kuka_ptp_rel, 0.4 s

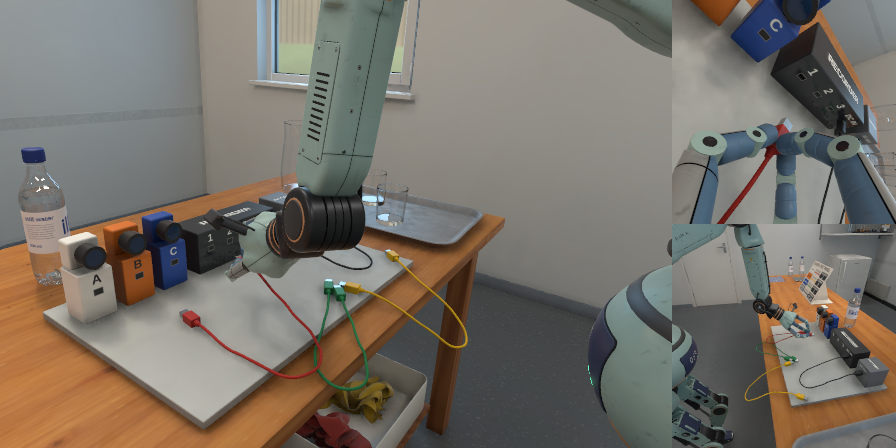R joints -22 53 114 47 -55 53, 567 85 87, 79 -30 -53, -7 -91 41, 4, tips 0 -15 145, 1 1 139, -11 9 144. Torso joints 291. Base. Camera 95 548 389, 52 -78 -34, -82 -56 5

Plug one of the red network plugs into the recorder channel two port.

PTP_REL {A1 14.17, A2 2.27, A3 -1.20, A4 -29.81, A5 -1.63, A6 6.55}
GRIP(5.8)
SET_thumb({thumb_x 0.0, thumb_y 5.0, thumb_z -3.5})
SET_index({index_x -4.5, index_y -2.2, index_z -3.5})
SET_middle({middle_x 4.4, middle_y -4.1, middle_z -5.9})
